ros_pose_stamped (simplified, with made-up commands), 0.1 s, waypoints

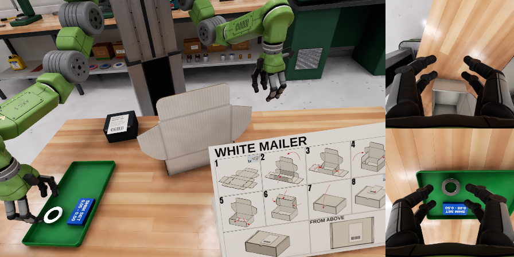R 491 -512 74, 0 1 -100, -90 43 1, 62, tips 18 -39 147, 18 39 146, -18 38 146, -18 -38 146. L 440 281 171, -1 1 -100, 100 0 -1, 52, tips 19 34 147, 18 -34 146, -18 -34 146, -18 34 147. Base. Camera 999 -190 601, -74 23 -63, 38 92 -10
right_pose: {position: {x: 0.4912, y: -0.5120, z: 0.0738}, orientation: {x: -0.536, y: 0.844, z: 0.004, w: 0.001}}
right_gripper: {position: 0.0617}
right_thumb: {thumb_x: 0.0184, thumb_y: -0.0391, thumb_z: 0.1467}
right_index: {index_x: 0.0184, index_y: 0.0386, index_z: 0.1464}
right_middle: {middle_x: -0.0184, middle_y: 0.0382, middle_z: 0.1461}
right_ring: {ring_x: -0.0184, ring_y: -0.0382, ring_z: 0.1462}
left_pose: {position: {x: 0.4403, y: 0.2814, z: 0.1714}, orientation: {x: -0.708, y: -0.706, z: 0.000, w: 0.004}}
left_gripper: {position: 0.0521}
left_thumb: {thumb_x: 0.0186, thumb_y: 0.0341, thumb_z: 0.1465}
left_index: {index_x: 0.0184, index_y: -0.0339, index_z: 0.1462}
left_middle: {middle_x: -0.0184, middle_y: -0.0340, middle_z: 0.1464}
left_ring: {ring_x: -0.0184, ring_y: 0.0338, ring_z: 0.1466}
base: {forward: 0.0000, left: 0.0000, turn_left: 0.000}

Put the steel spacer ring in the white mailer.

right_pose: {position: {x: 0.4913, y: -0.5112, z: 0.0749}, orientation: {x: -0.538, y: 0.843, z: 0.000, w: 0.001}}
right_gripper: {position: 0.0613}
right_thumb: {thumb_x: 0.0184, thumb_y: -0.0395, thumb_z: 0.1467}
right_index: {index_x: 0.0184, index_y: 0.0388, index_z: 0.1464}
right_middle: {middle_x: -0.0184, middle_y: 0.0385, middle_z: 0.1461}
right_ring: {ring_x: -0.0184, ring_y: -0.0386, ring_z: 0.1462}
left_pose: {position: {x: 0.4396, y: 0.2828, z: 0.1713}, orientation: {x: -0.708, y: -0.706, z: 0.001, w: 0.003}}
left_gripper: {position: 0.0526}
left_thumb: {thumb_x: 0.0186, thumb_y: 0.0349, thumb_z: 0.1465}
left_index: {index_x: 0.0184, index_y: -0.0342, index_z: 0.1462}
left_middle: {middle_x: -0.0184, middle_y: -0.0343, middle_z: 0.1465}
left_ring: {ring_x: -0.0184, ring_y: 0.0348, ring_z: 0.1466}
base: {forward: 0.0001, left: -0.0002, turn_left: 0.000}
